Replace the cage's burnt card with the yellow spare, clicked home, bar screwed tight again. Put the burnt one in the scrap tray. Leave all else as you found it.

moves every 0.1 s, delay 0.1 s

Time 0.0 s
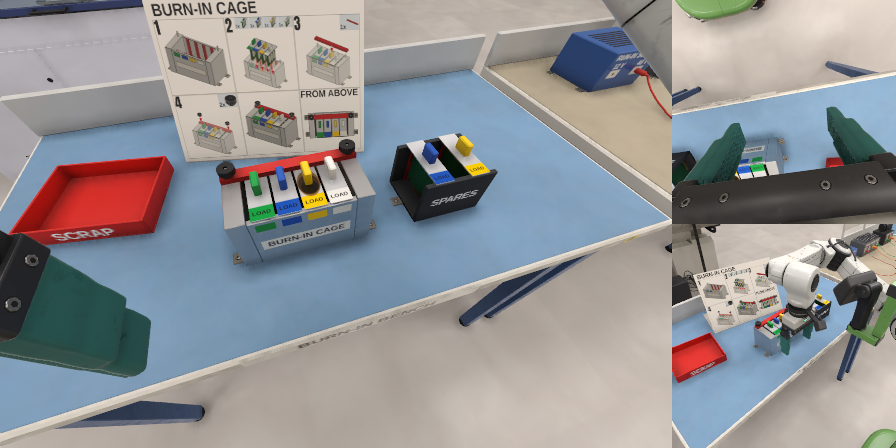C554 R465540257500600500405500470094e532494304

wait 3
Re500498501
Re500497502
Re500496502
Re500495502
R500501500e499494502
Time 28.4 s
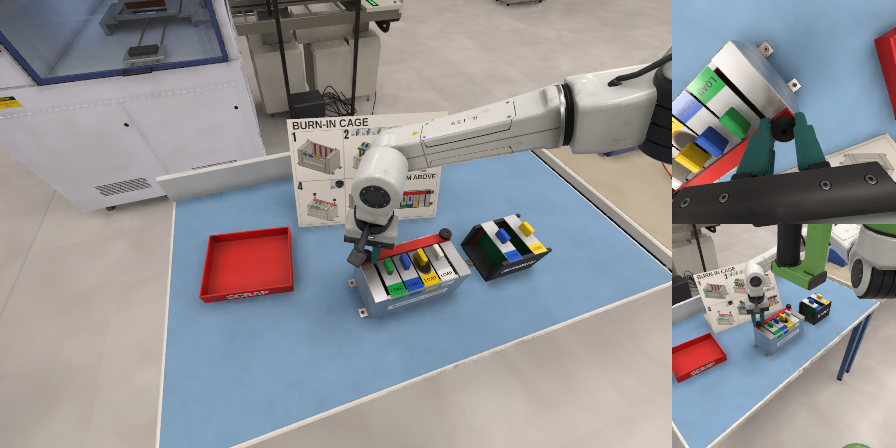C553 R518630319500600500400500497026e589531305

R500499500500444500500
R500499500500464500500
R500499500500486500500
hold
hold
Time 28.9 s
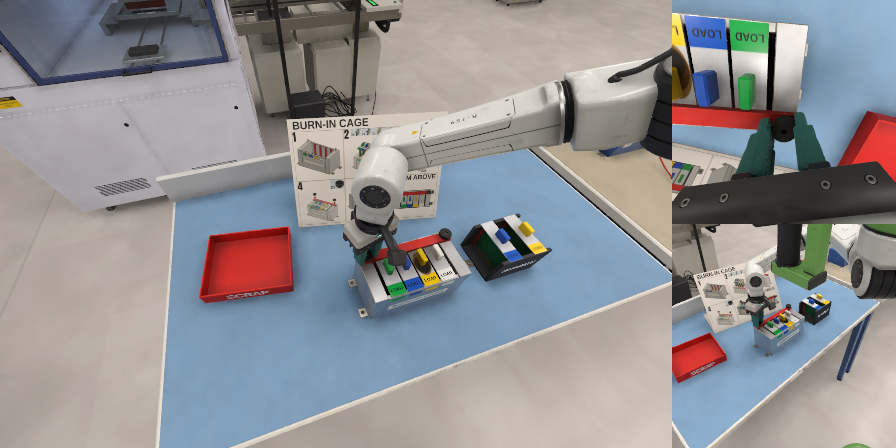C553 R518630319500600500416500445026e588530305

R500499500500500500510
hold
hold
hold
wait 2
R500500499500505500500
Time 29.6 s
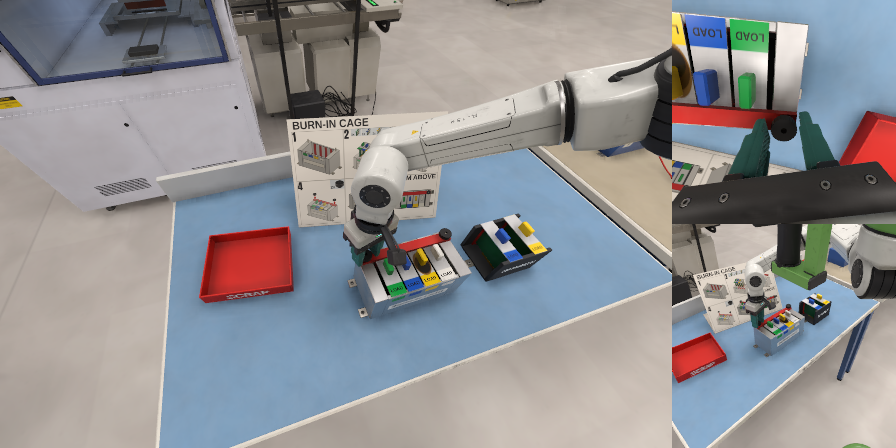C553 R518630319500600500416500445036e588530305

R500500499500525500500
R500500500500547500500e502506499
R500500500500558500500
R500500500500560500500
R500499500500560500500
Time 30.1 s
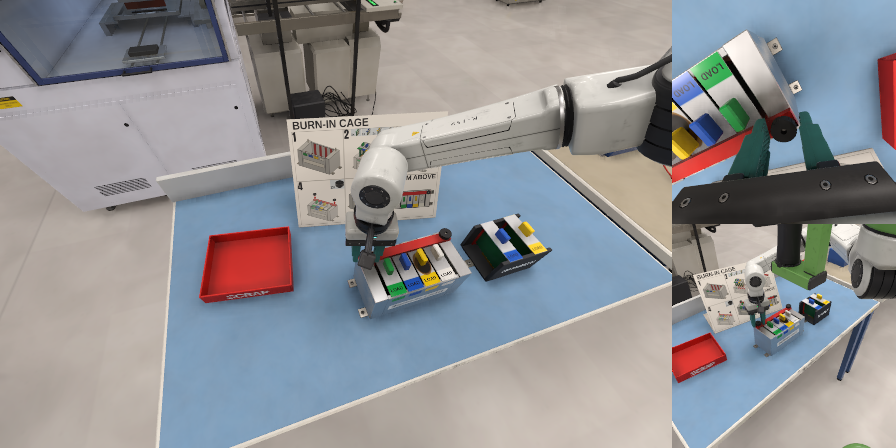C553 R518630319500600500402500522036e589532305

R500499500500561500500
R500500499500561500500
R500500499500560500500
R500500500501560500500
R500499500501561500500
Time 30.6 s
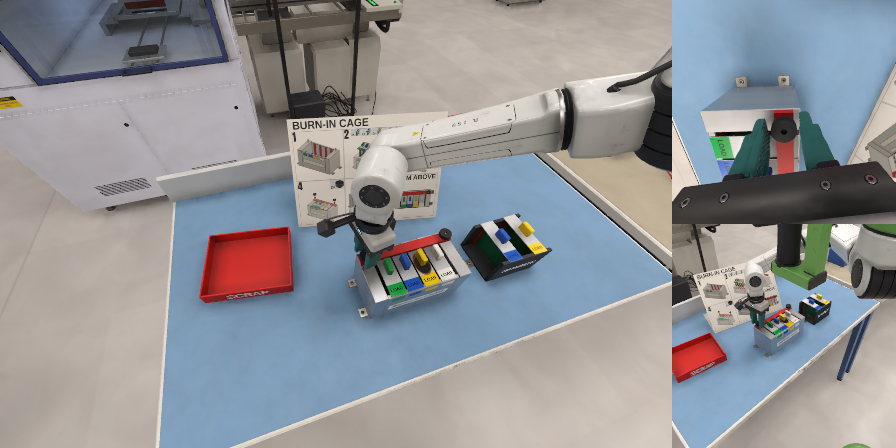C553 R518630319500600500477500597036e590534304

R500499500500561500500
R500499500500560500500
R500500500500560500500e504508498
R500500499500560500500
R500500499500561500500
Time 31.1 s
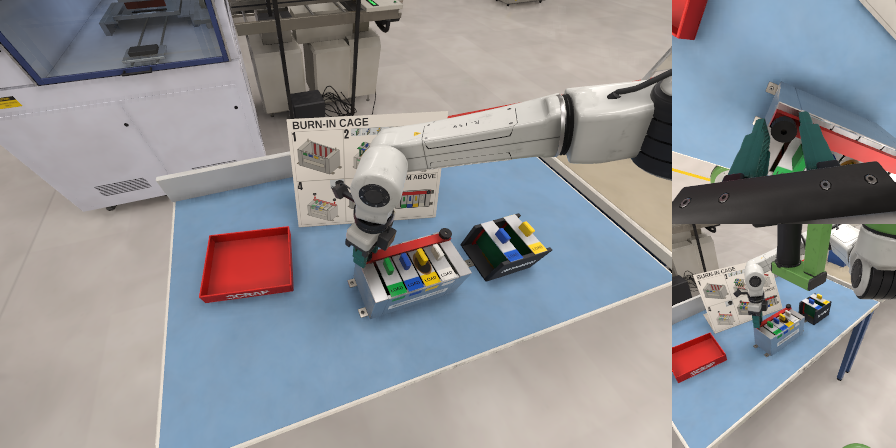C553 R516627321500600500578500563036e590534305

R500499500501561500500
R500500500500560500500
R500500500500560500500
R500500500500560500500
R500499499500560500500
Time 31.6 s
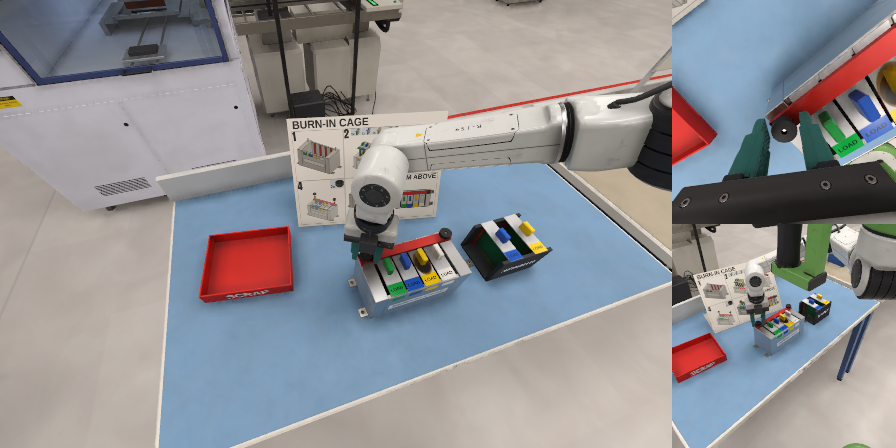C553 R516627321500600500591500458036e591537304

R500499500500561500500
R500500500500561500500
R500500500500561500500e502511497
R500500500500556500500
R500500500500535500500
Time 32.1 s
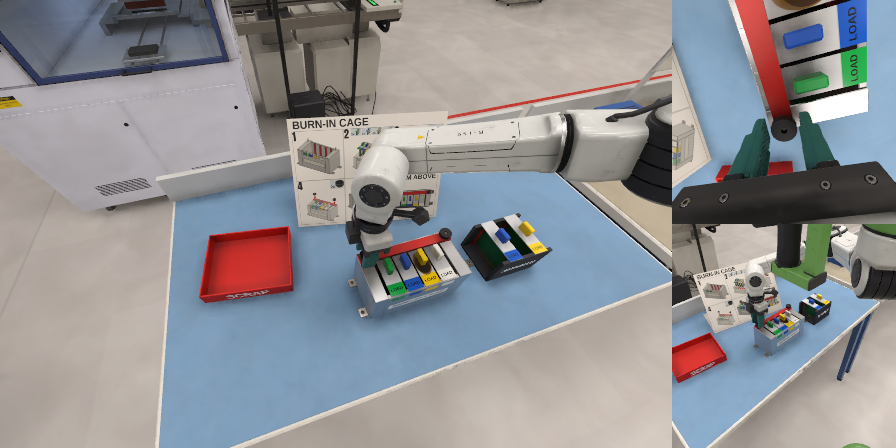C553 R516627321500600500504500400036e592542303

R500500500500513500500
hold
hold
R500499499500500500485
hold
hold
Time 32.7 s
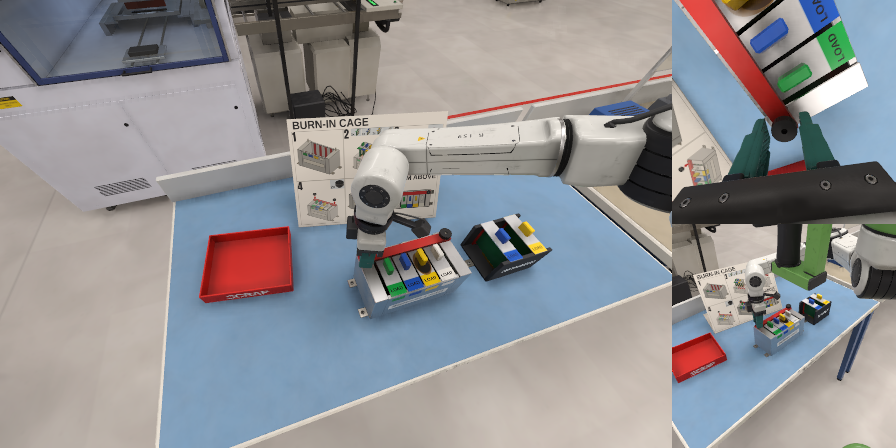C553 R516627321500600500492500400036e593542302

hold
hold
hold
R500500500
hold
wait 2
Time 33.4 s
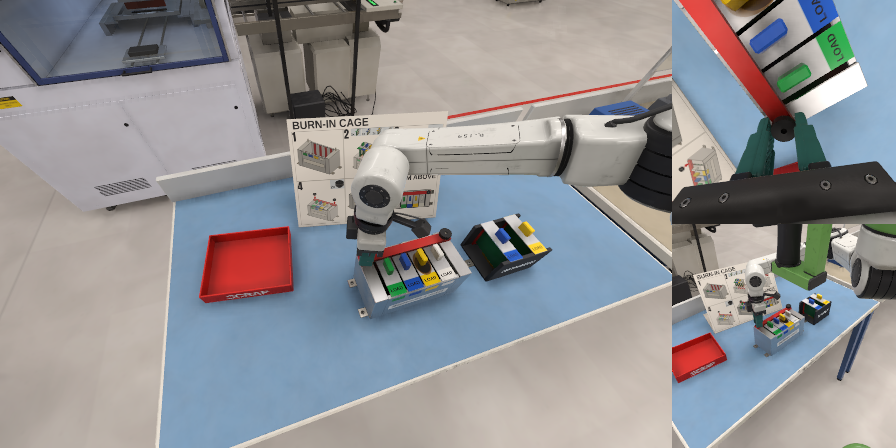C553 R516627321500600500492500400026e593542302

R500500500500496500491
R500500500500475500500
R500500500500453500500
R500500500500442500500
R500500500500440500500
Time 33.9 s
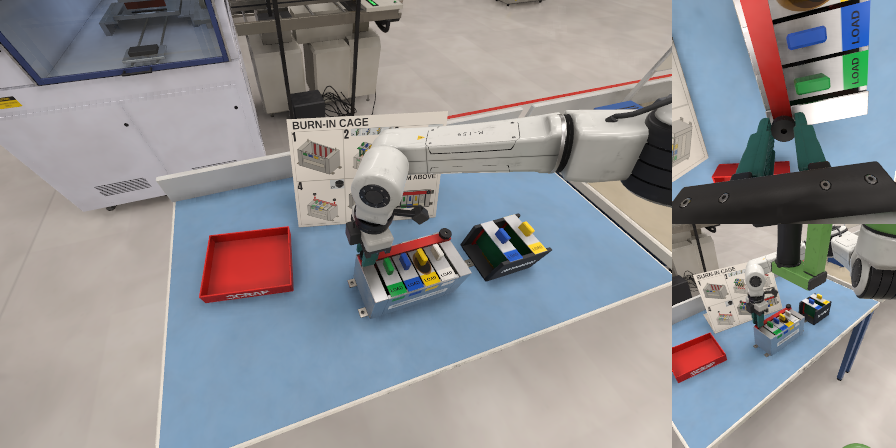C553 R518630319500600500538500407026e594543302

R500500500500439500500
R500500500500439500500
R500500500500440500500
R500500500500440500500
R500500500500439500500
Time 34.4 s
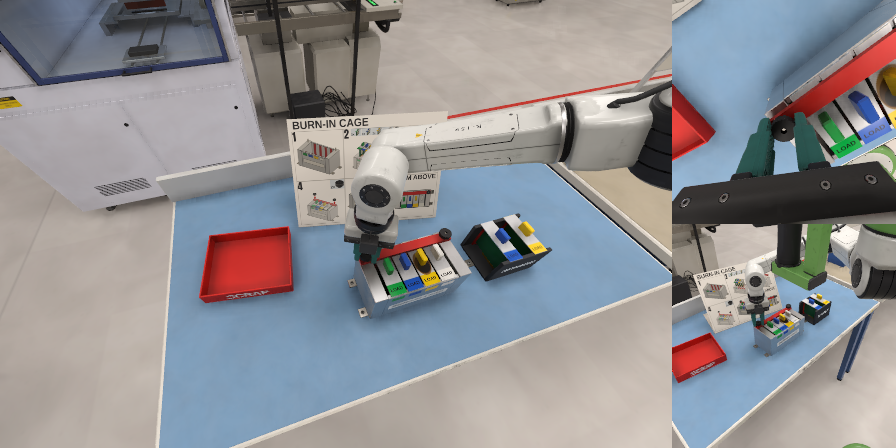C553 R518629319500600500600500504026e592538303

R500500500500439500500
R500500500500440500500
R500500500500440500500
R500500500500439500500
R500500500500439500500
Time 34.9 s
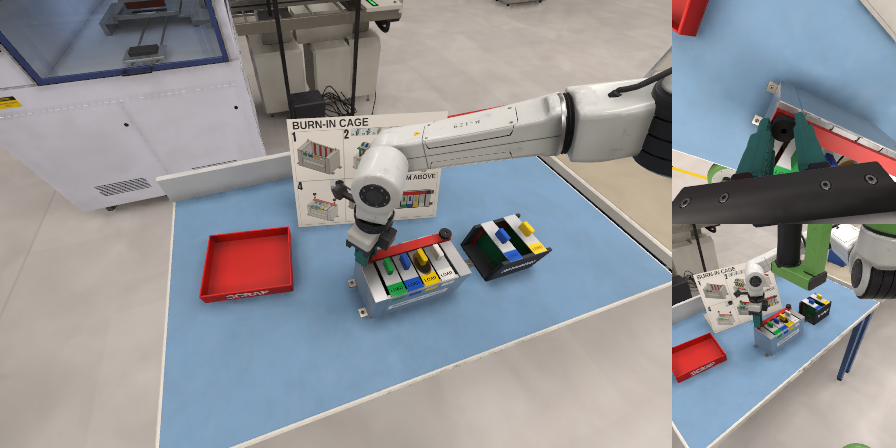C553 R516627321500600500540500592026e589532305

R500500500500439500500
R500500500500440500500
R499500500500440500500
R499500500500439500500
R500500500500439500500
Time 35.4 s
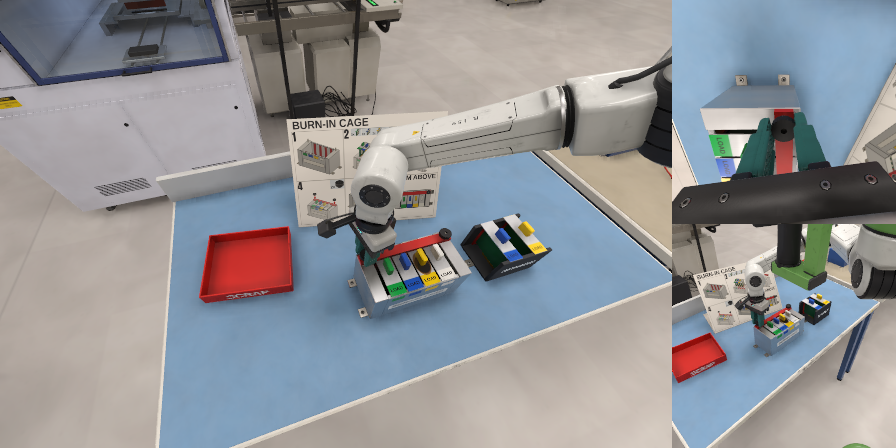C553 R516627321500600500435500576026e588530306

R500500500500440500500e500500500
R500500500500440500500
R500500500500439500500
R500500499500439500500
R500500499500444500500
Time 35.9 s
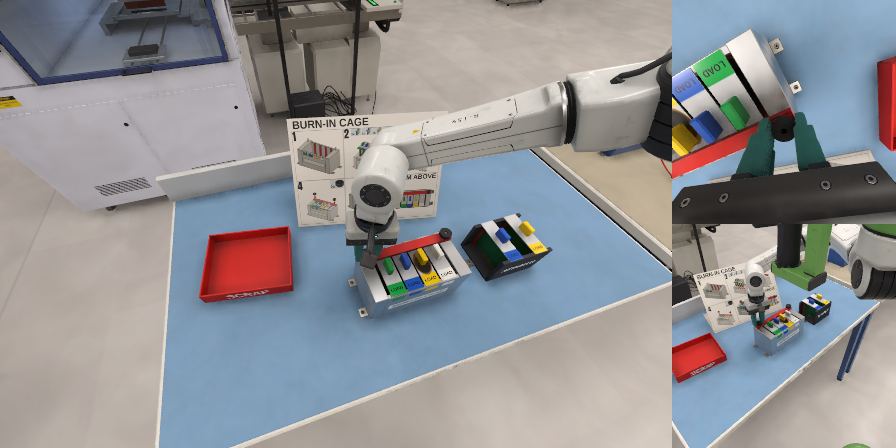C553 R516627321500600500401500486026e587529306

R500500499500464500500
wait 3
R500500500500500500510
R500500500500500500509
hold
hold
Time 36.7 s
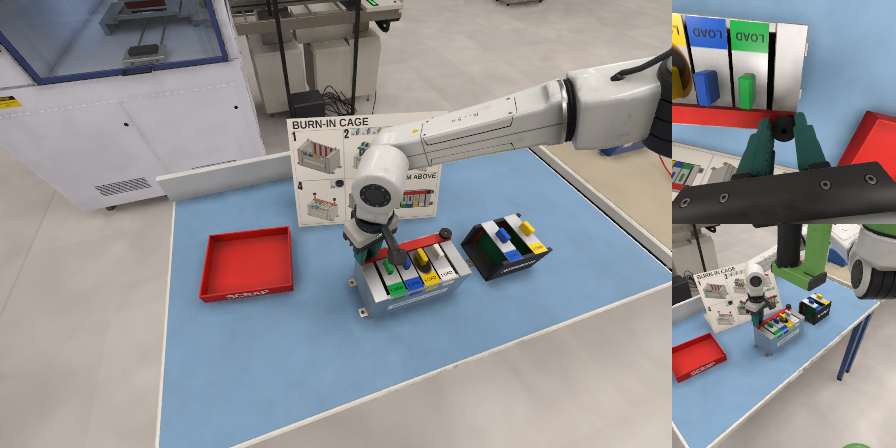C553 R516627321500600500416500446026e587528306

hold
hold
R500499500500513500500
R500499500500537500500
R500500499500554500500
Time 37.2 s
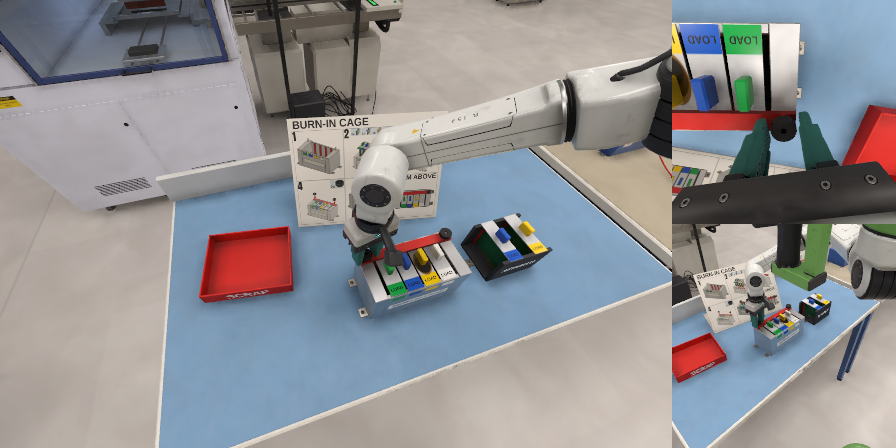C553 R516627321500600500405500468035e587528306

R500500499500560500500
R500500500500560500500
R500499500500560500500
R500499500500561500500e505506498
R500499500500561500500
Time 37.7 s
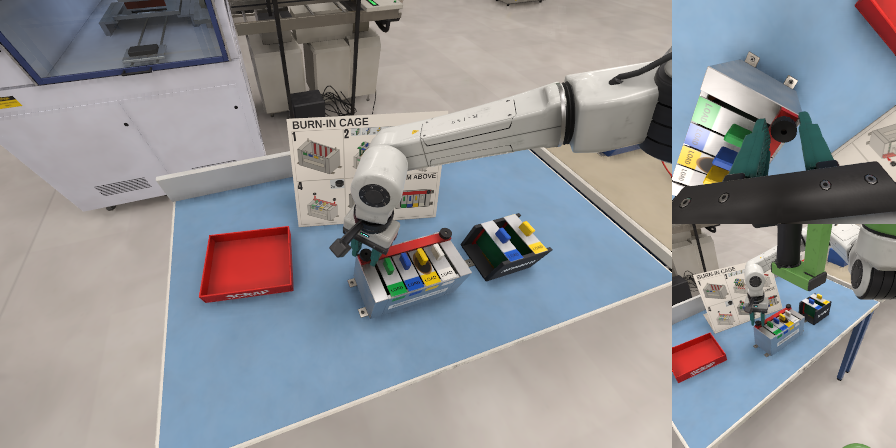C553 R516627321500600500429500571035e588530306

R500500500500560500500
R500500500501560500500
R500500500501560500500
R500500500500560500500
R500500500500561500500
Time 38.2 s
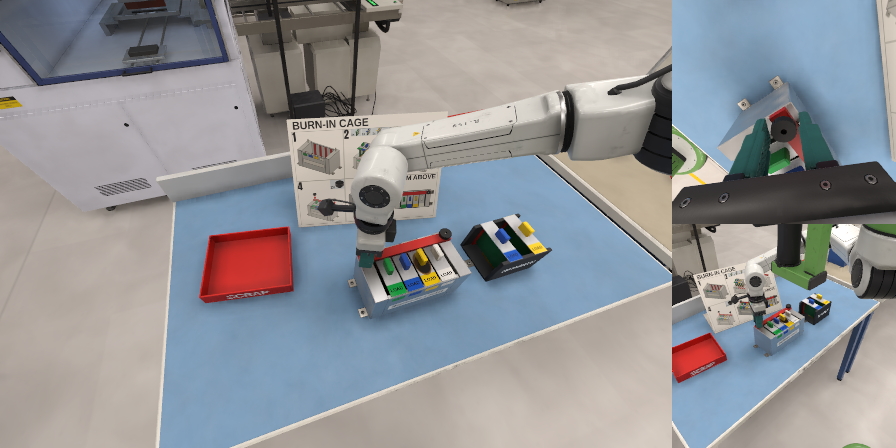C553 R518630319500600500532500595035e591535304

R500499499500561500500
R500499499500560500500
R500500500500560500500
R500500500500560500500
R500500500501560500500
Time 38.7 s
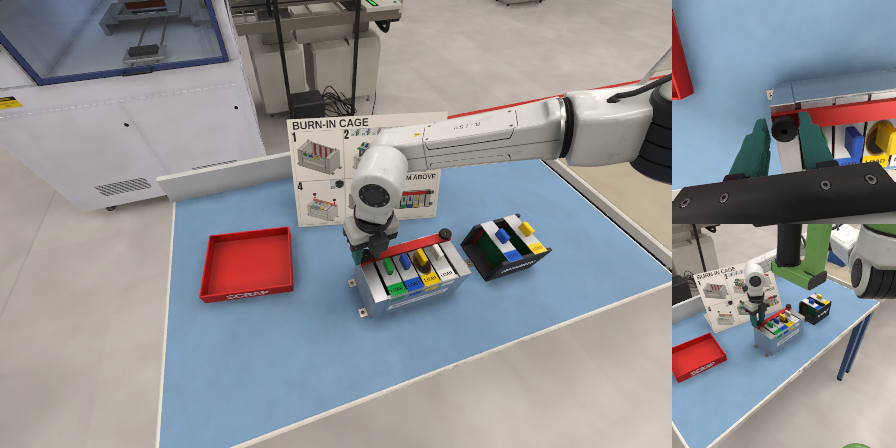C553 R518630319500600500599500513035e592537303

R500500500500560500500
R500500499500561500500e504511497
R500499499500561500500
R500499500500560500500
R500500500500547500500
